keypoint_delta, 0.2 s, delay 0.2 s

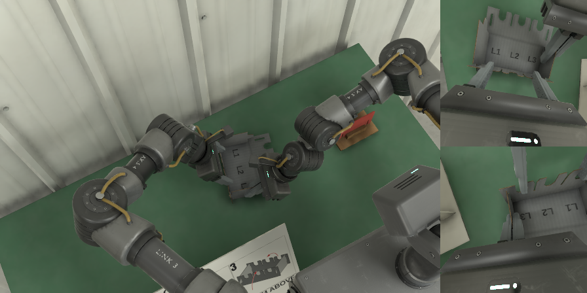R 11 1391 472, -59 79 -14, -22 0 98, 1. L -54 1361 534, 41 91 9, 21 0 -98, 81. Camera 1423, -4 92 40, 100 5 0

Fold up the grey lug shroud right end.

R499500500498500504500500496 L510502502501498511505498491
